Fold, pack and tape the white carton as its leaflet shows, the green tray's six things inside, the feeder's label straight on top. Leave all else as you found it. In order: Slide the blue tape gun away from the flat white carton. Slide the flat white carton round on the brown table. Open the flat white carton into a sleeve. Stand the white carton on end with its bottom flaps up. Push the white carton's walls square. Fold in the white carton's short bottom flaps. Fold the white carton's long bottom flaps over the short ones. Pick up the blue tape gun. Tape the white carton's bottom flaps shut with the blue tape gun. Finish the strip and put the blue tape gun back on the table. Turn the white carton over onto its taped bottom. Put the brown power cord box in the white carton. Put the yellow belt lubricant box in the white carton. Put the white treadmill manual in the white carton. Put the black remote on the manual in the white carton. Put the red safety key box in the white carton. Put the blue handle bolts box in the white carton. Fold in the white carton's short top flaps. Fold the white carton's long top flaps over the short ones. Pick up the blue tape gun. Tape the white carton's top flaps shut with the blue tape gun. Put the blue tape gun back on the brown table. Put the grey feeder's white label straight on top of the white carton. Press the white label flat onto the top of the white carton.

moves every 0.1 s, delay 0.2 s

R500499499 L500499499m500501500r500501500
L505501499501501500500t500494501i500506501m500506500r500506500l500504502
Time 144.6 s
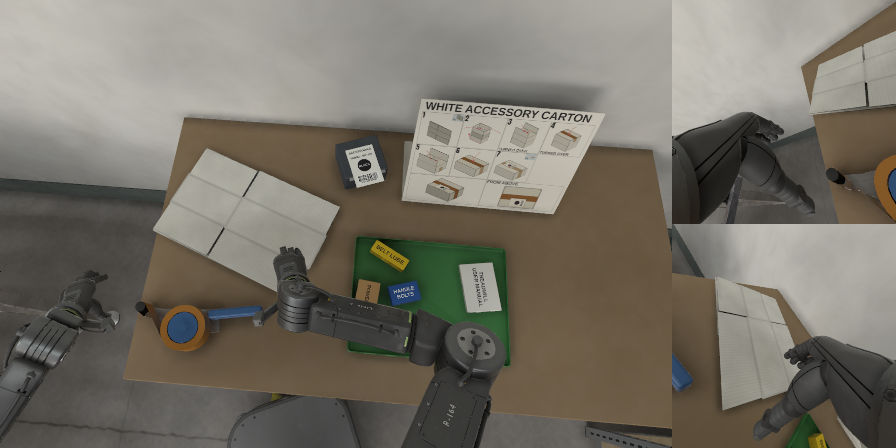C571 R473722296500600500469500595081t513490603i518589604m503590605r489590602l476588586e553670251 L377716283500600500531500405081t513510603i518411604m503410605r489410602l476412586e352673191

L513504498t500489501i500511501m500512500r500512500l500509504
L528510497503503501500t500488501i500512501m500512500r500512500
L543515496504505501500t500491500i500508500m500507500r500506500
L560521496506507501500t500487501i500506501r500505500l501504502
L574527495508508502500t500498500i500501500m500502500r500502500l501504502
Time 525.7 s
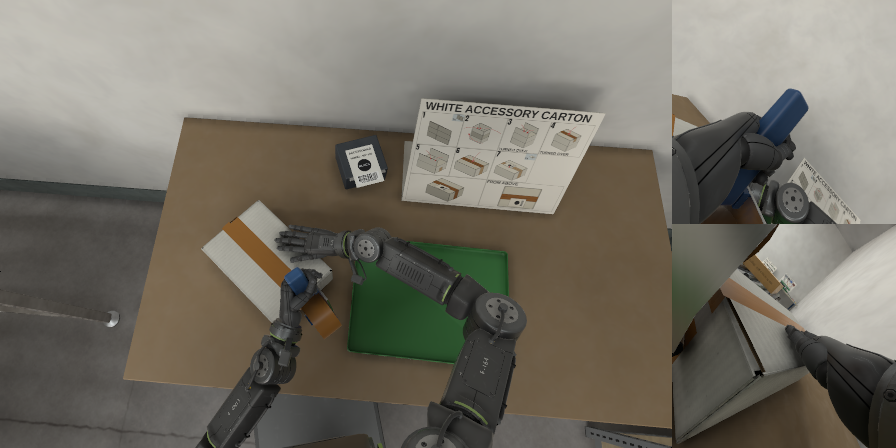C571 R483750318467594511407465512025t547587563i523621581m504629585r485621582l467604570e573695268 L492697292583485553555518418000t530443583i518460597m505476569r493479570l483472571e426733195

Rr500498502 Le494500503
L498500500e494500503
Ri501491509 Le494500503
Le494500503
Rm501489511r501499501 Le493500504
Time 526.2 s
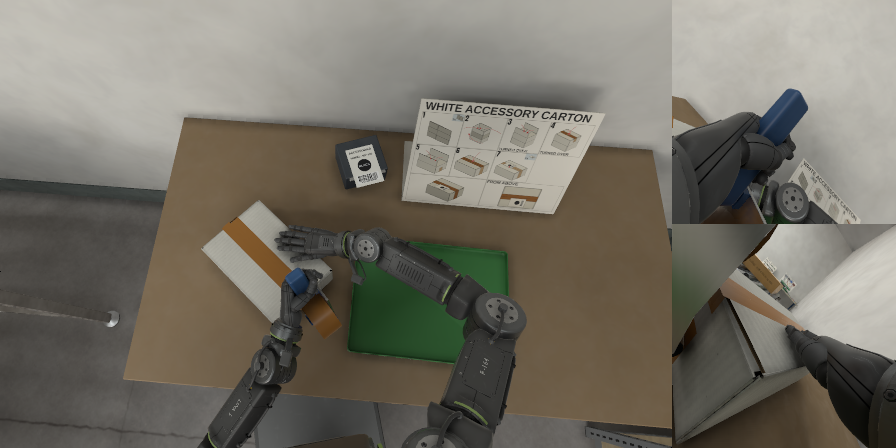C571 R482750318467594511407465512025t547587563i523620581m503629585r485621582l467604570e573695268 L492697292584485553555519419000t530443583i518460597m505476569r493479570l483472571e427733194

Le493500504
L498498500e492500505
L497496501e491500507
L497493502e488499511
Rr500499501 L496489503501501502500e485499516
L495486504e483498520
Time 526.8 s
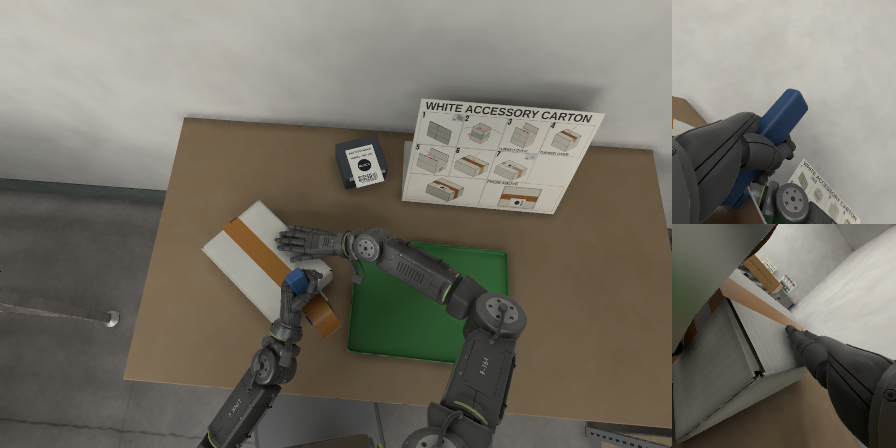C571 R483750318467594511407465512025t547587563i523621581m504629585r485621582l467604570e573695268 L492697292583485553555519419000t530443583i518460597m505476569r493479570l483473571e426733194

L494484505500500501500e482498523
Rm501488511 L493483506499500501500
L493484507499500501500
L492484508498500500500
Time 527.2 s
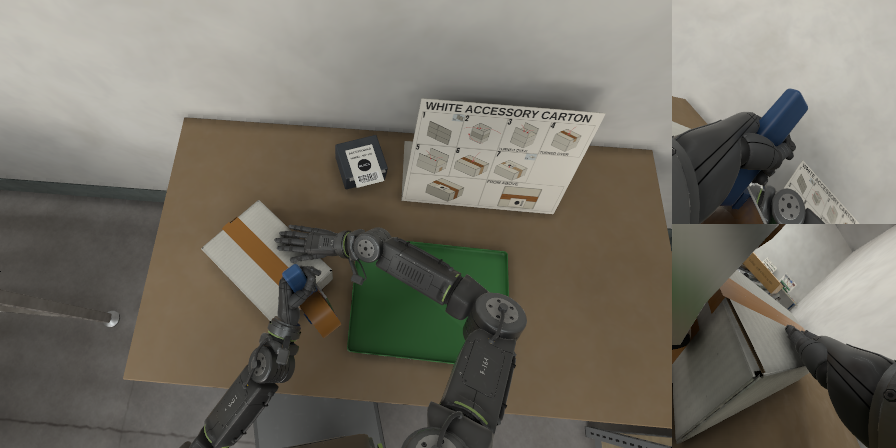C571 R483750318467594511407465512025t547587563i523621581m504629585r485621582l467604570e573695268 L491693293583485553556517419000t530443583i518460597m505476569r493479570l483473571e424733199

L491485509498499500500
L490486510497499499500
L489486511497499499500
Ri500491509m500488511 L489487511497499499500
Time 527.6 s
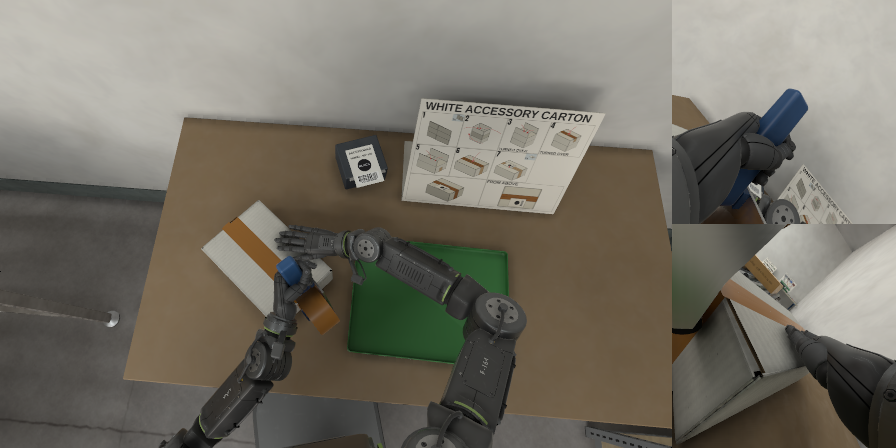C571 R482750318466594511407465512025t547587563i523620581m504629585r485621582l467604570e573695268 L490688295582484555557512419000t530443583i518460597m505476569r493479570l483473571e421732205

L488488512497499499500
L487489513496499498500e489495519
L485489514496499498500e488495519
L484491515496499498500e488494518
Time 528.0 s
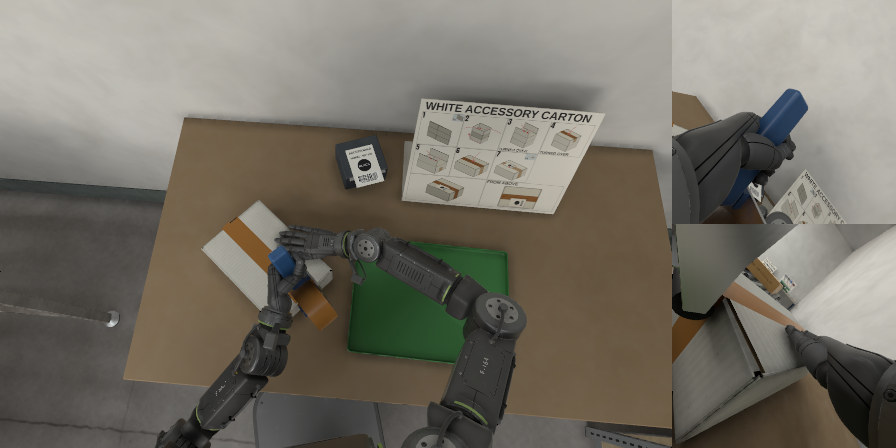C571 R482750318466594511407465512025t547587563i522620581m504629585r485621582l467604570e573695268 L486684299580484558559504419000t530443583i518460597m505476569r493479570l483473571e420731211

L483493516496499498500e487494517
L482495517496500498500e487494515
Rm501488511 L482498517496500498500e486495514
Ri501491509 L481500518496499498500e486495512
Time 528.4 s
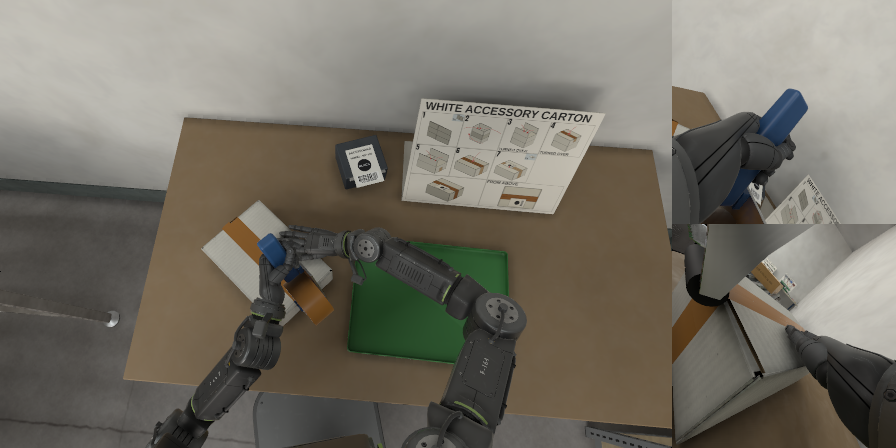C571 R482750318467594511407465512025t547587563i522620581m503629585r485621582l467604570e573695268 L482682303578483560560496420000t530443583i518460597m505476569r493479570l483473571e419730214

L479500519497499498500e485494512
L477502520497499498500e484494510
L474503522497498498500e484494509
L473506523497498498500e484494508
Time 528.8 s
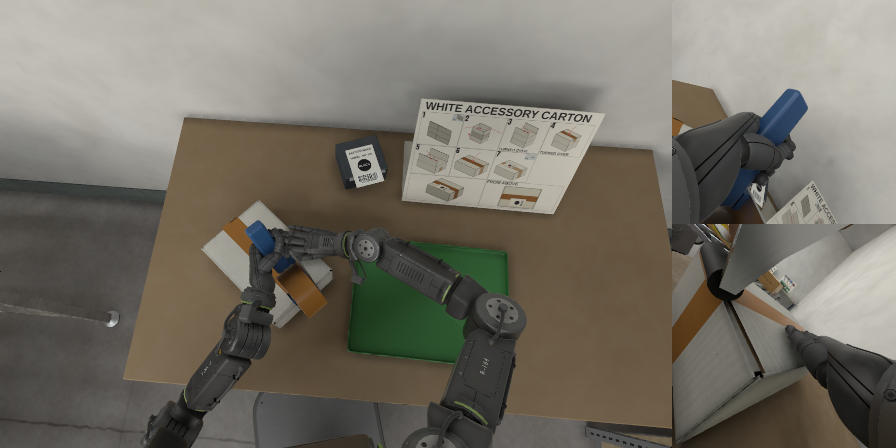C571 R483750318466594511407465512025t547587563i522620581m504629585r485621582l467604570e573695268 L477681309577483562561487422000t530443583i518460597m505476569r493479570l483473571e416728218

L472506524497497497500e485494507
L471507524497497497500e485494507
L471507524497497497500e486494506
L471506524497497497500e487494506
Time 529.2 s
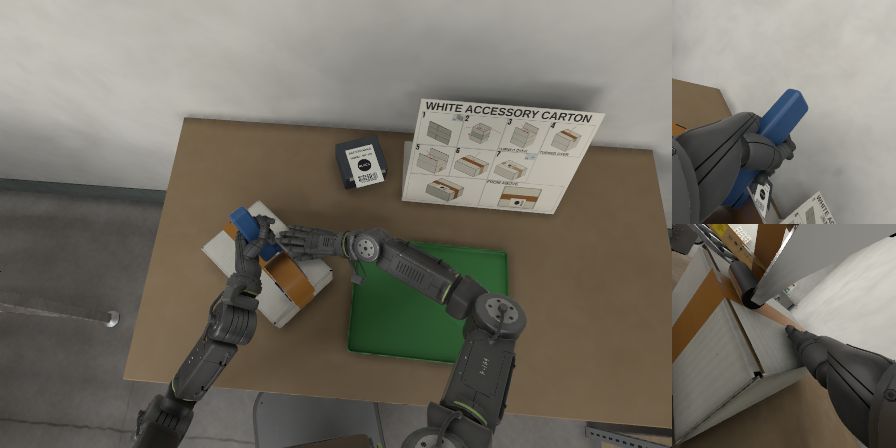C571 R482750318466594511407465512025t547587563i522620581m504629586r485621582l467604570e573695268 L469682316575484564562481424000t530443583i518460597m505476569r493479570l483473571e411726222

L472507523497497497500e488494506
L475506520498497497500e489495505
L480505516499498498500e492496504
Rm501489511r500500501 L486504511500498499500e494498502
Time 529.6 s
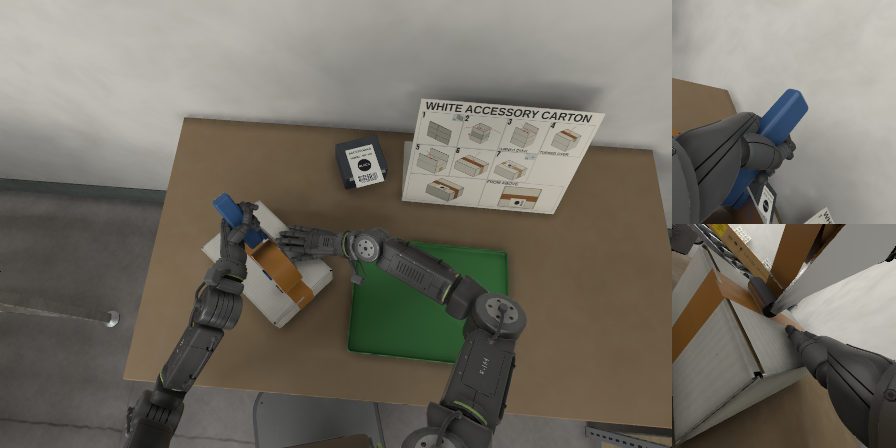C571 R482750318466594511407465512025t547587563i522620581m504629586r485621582l467604570e573695268 L461684323572484567563474427000t530443583i518460597m505476569r493479570l483473571e407724225

hold
L496502503
Rr500498503
Rr500497504
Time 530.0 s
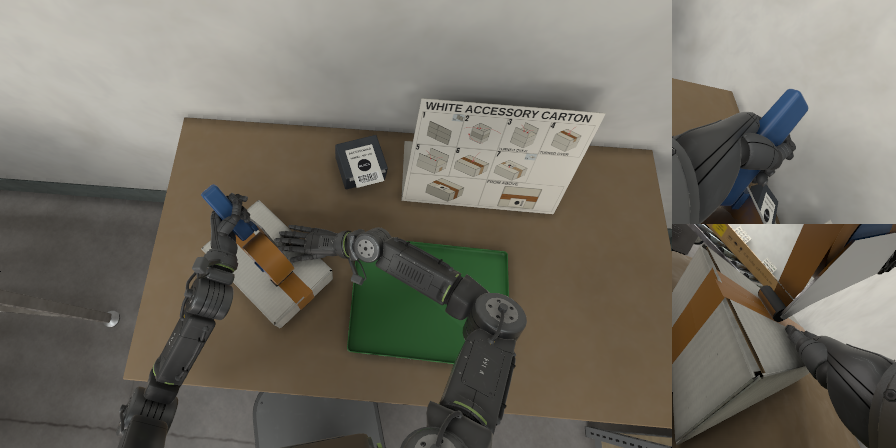C571 R482750318466594511407465512025t547587563i522621581m504629585r485622582l467604570e573695268 L456685328570483569563470429000t530443583i518460597m505476569r493479570l483473571e405723226

Rr501500500
Rr501497503
Rr500501499 L498502502
L495502504501500501500
L490503509501500500500
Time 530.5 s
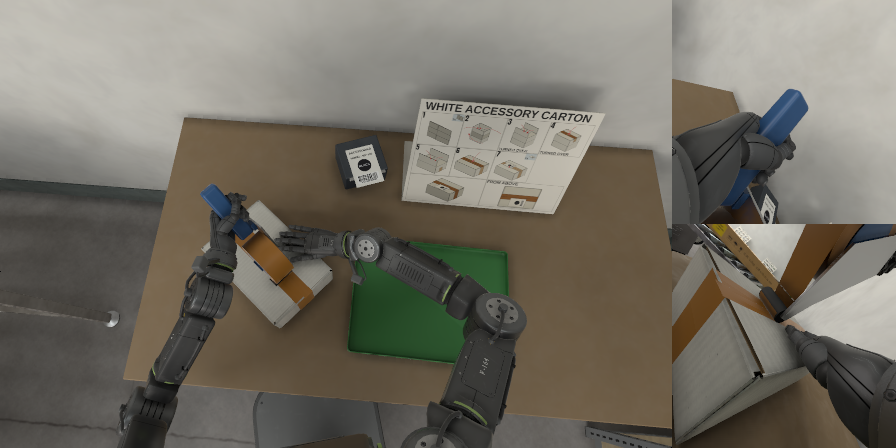C571 R482750318466594511407465512025t547587563i523620582m504629586r486621584l467604570e573695268 L455685328570483570564470429000t530443583i518460597m505476569r493479570l483473571e405723226

Rr500498502 L484504514500500499500
Rr500500499 L479505519500500499500
Rr500498501 L475505522499500499500
Ri501492508r500500499 L474505524499500499500e484488509
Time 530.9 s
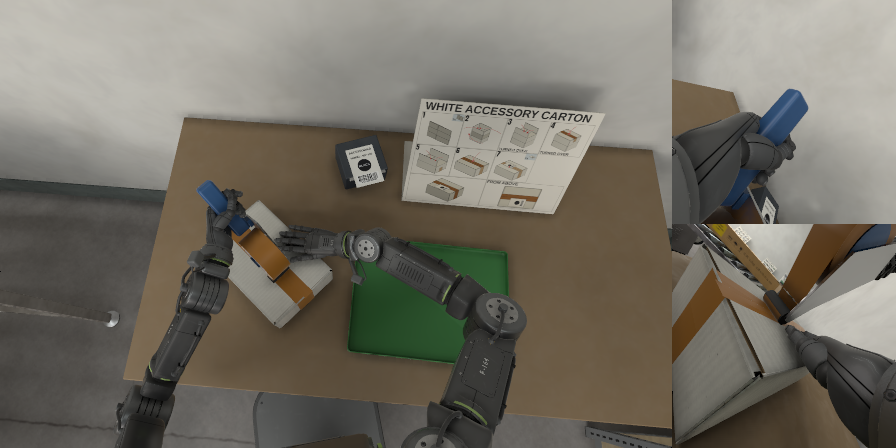C571 R482750318466594511407465512025t547587563i522620582m504629586r485621583l467604570e573695268 L453685331570483570563469429000t530443583i518460597m505476569r493479570l483473571e404722227

L473505525499500499500e483487510
L472506525499500499500e484486510
L472506525499500499500e485486510
L472506525499500499500e486486510
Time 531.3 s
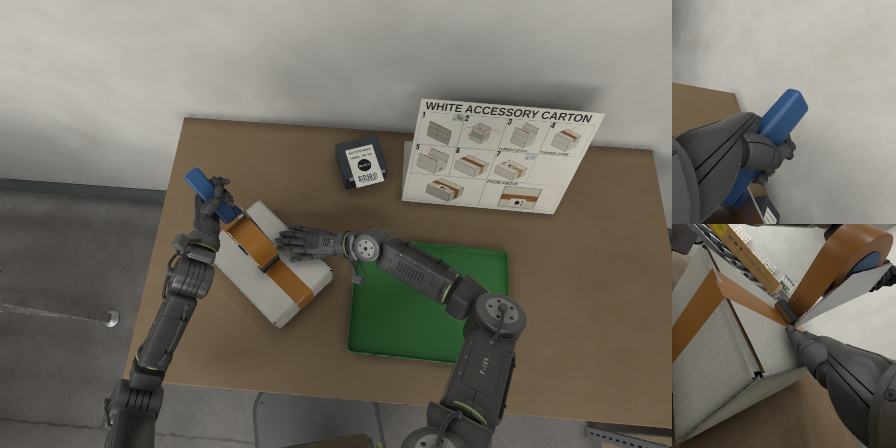C571 R482750318466594511407465512025t547587563i523621581m504629586r485621582l467604570e573695268 L445686338569483570562465430000t530443583i518460597m505476569r493479570l483473571e400718231

L472506525499500499500e487486511
Rm501489510 L472505526500500499500e488485512
L472506526499499499500e488484512
L472506525499499499500e489483512
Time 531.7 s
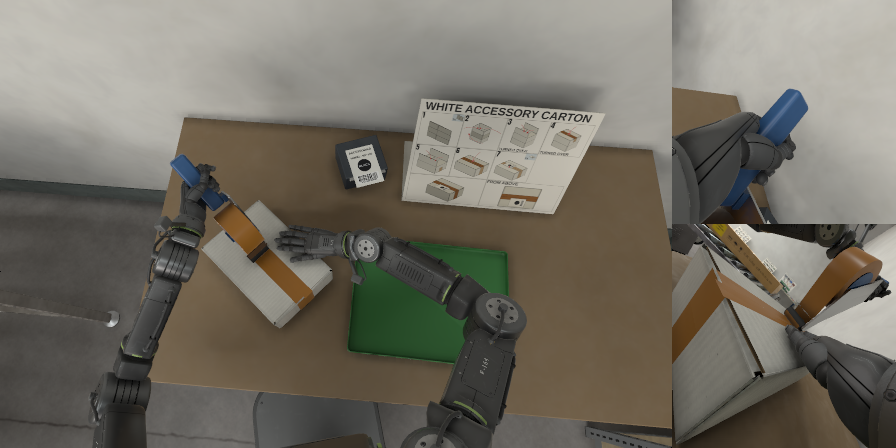C571 R482750318466594511407465512025t547587563i523621581m504629586r485621582l467604570e573695268 L437688346569484570561461431000t530443583i518460597m505476569r493479570l483473571e395713234

L472506525499499499500e489482512
L472505524500500499500e490482513
L473506524499500498500e491482513
L474506523499499498500e492482513
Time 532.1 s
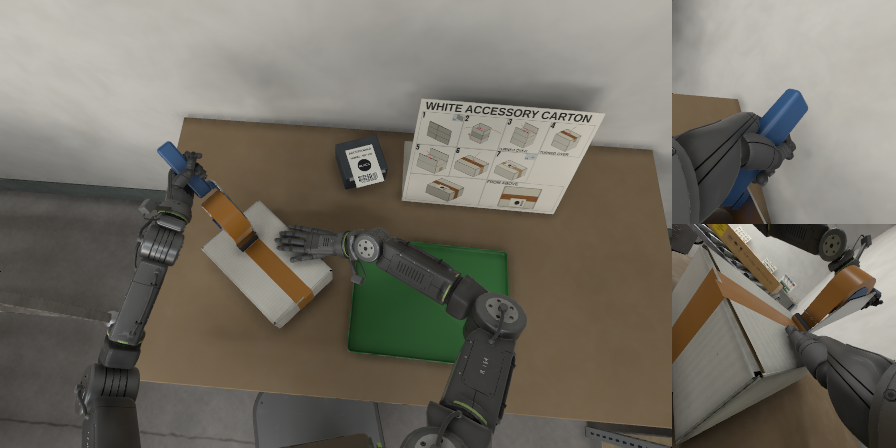C571 R482750318466594511407465512025t547587563i523621581m504629585r485621582l467604570e573695268 L429689354568484571560457432000t530443583i518460597m505476569r493479570l483473571e391708239

L474507521499499498500
L476507520499499498500
L476507519498499498500
Rm500489511 L477507518498498498500
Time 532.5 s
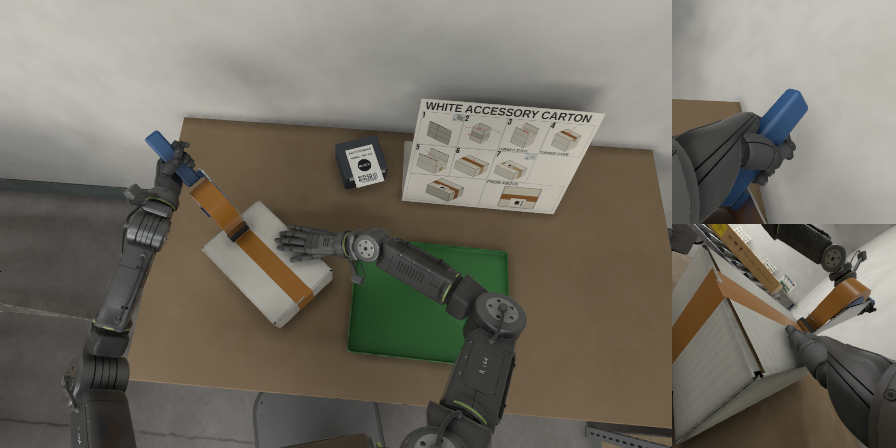C571 R482750318466594511407465512025t547587563i523621581m504629585r485621582l467604570e574695268 L421691362568483572558453434000t530443583i518460597m505476569r493479570l483473571e388702243

Ri500491508 L478507517498498497500
L479507516498498497500
L481507515497499497500
Rm501488511 L483506513497499497500
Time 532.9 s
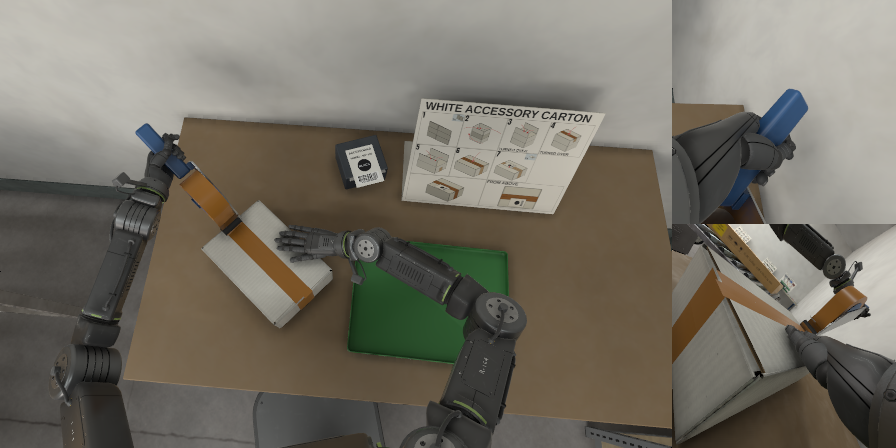C571 R482750318466594511407465512025t547587563i522621581m504629585r485621582l467604570e574695268 L414693368566483573557447437000t530443583i518460597m505476569r493479570l483473571e386695247

Ri501490509 L484506512497499496500
Ri501491509 L486505510497499496500e499480511
L489501508e499480509
L492500505498499498500e500485507
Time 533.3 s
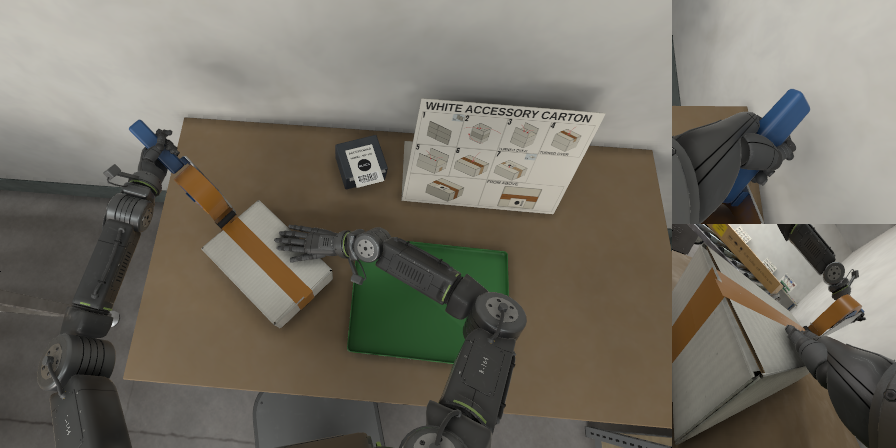C571 R482750318466594511407465512025t547587563i523620581m504629585r485621581l467604570e574695268 L409696372565483575555443439000t529443583i518460597m504476569r493478570l483472572e385689250

Ri500490509 L496499502498499499500e500490505
Ri500491509 Le500495503
Rm500488511
Ri500490509
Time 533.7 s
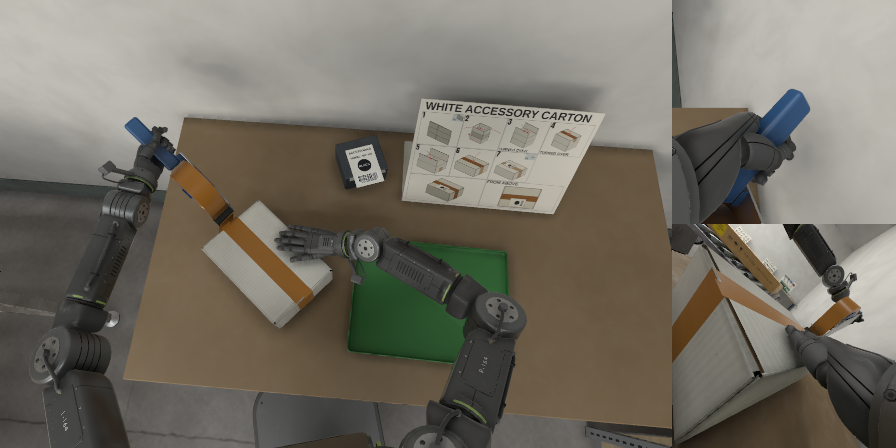C571 R482750318466594511407465512025t547587563i523620581m504629586r485621582l467604570e574695268 L406697374564483575555441440000t529443583i518460597m504476569r493478570l483472572e385685253

Ri500491509 L501499499498500499500
hold
Ri500491509
hold
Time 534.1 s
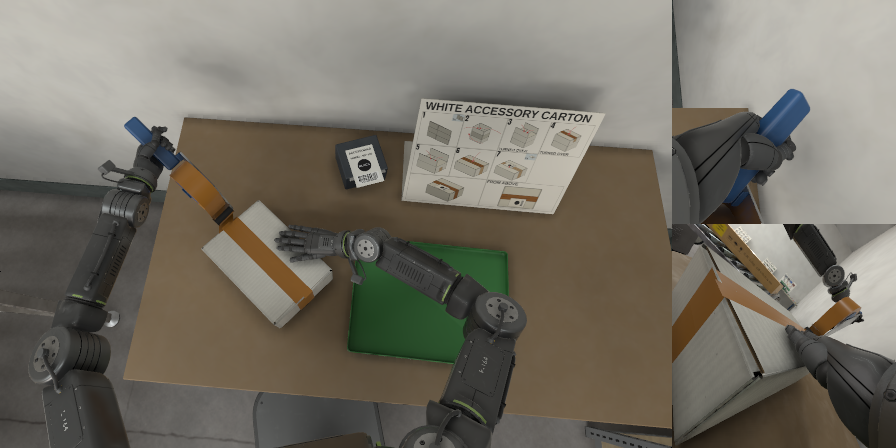C571 R482750318466594511407465512025t547587563i523620581m504629586r485621582l467604570e574695268 L406697374563483575555441441000t529443583i518460597m504476569r493478570l483472572e385684253

hold
L501502499498500498500
L500505500498500497500
L500510500497500495500e501489506
L500514500497500494500e500480509
Rm500489511 L500515499496500494500e500480508
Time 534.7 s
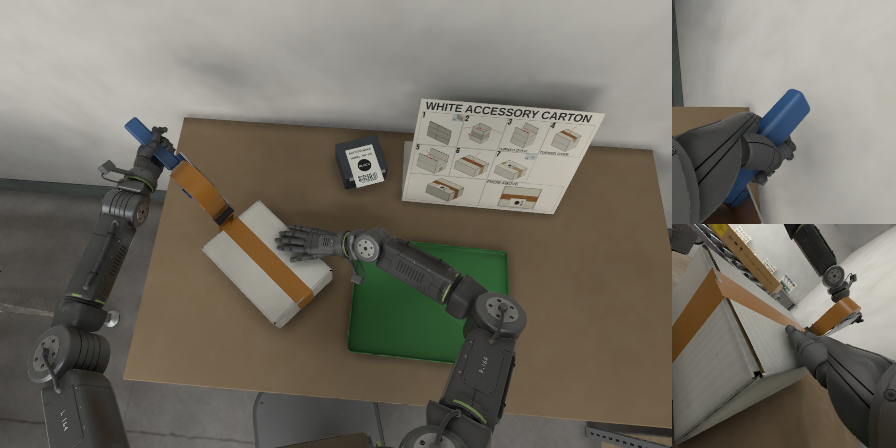C571 R482750318466594511407465512025t547587563i522620581m504629586r485621582l467604570e574695268 L406698374563482575553439441000t529443583i518460597m504476569r493478570l483472572e385683253

L500515497495500495500e500486506
L501512496495500496500
L503508495496500497500
hold
